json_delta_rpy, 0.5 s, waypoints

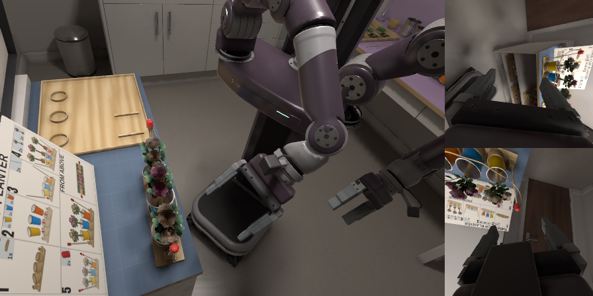R 497 153 313, 65 -29 -70, 15 96 -25, 94. L 211 348 180, 64 -31 -70, 45 -59 67, 94. Base. Camera 729 242 762, -58 -34 -75, -64 76 15

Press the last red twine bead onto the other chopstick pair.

{"right": {"position": {"x": -6.0, "y": 4.0, "z": 3.3}, "rotation": {"roll": 0.0, "pitch": 0.2, "yaw": -0.2}}, "left": {"position": {"x": -0.1, "y": -0.4, "z": 0.1}}}
